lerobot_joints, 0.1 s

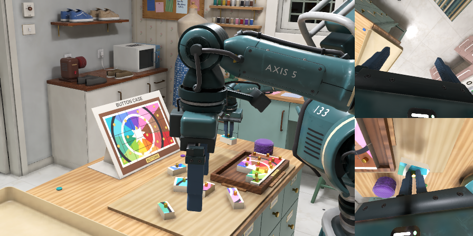R joints 104 86 -123 65 -91 72 -100, 339 -704 973, -3 -17 -99, 98 -18 0, 10. L joints -4 122 18 91 123 -101 11, 372 451 1290, 0 0 -100, 0 100 0, 110. Torso joints 487. Base. Camera 328 1016 1569, 13 -95 -30, -99 -15 2
{"right_j1.pos": 104.4, "right_j2.pos": 86.4, "right_j3.pos": -123.2, "right_j4.pos": 64.8, "right_j5.pos": -90.9, "right_j6.pos": 71.6, "right_j7.pos": -100.0, "right_grip.pos": 10, "left_j1.pos": -4.2, "left_j2.pos": 122.0, "left_j3.pos": 18.5, "left_j4.pos": 90.8, "left_j5.pos": 122.8, "left_j6.pos": -101.0, "left_j7.pos": 10.6, "left_grip.pos": 100, "t1.pos": 487.2, "forward.pos": 0.0, "left.pos": 0.0, "turn_left.pos": 0.0}

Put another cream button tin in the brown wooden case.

{"right_j1.pos": 106.3, "right_j2.pos": 92.5, "right_j3.pos": -119.9, "right_j4.pos": 81.1, "right_j5.pos": -97.5, "right_j6.pos": 79.4, "right_j7.pos": -71.9, "right_grip.pos": 0, "left_j1.pos": -4.3, "left_j2.pos": 122.1, "left_j3.pos": 18.5, "left_j4.pos": 90.8, "left_j5.pos": 122.8, "left_j6.pos": -101.0, "left_j7.pos": 10.6, "left_grip.pos": 100, "t1.pos": 487.2, "forward.pos": -0.1, "left.pos": 0.0, "turn_left.pos": 0.0}
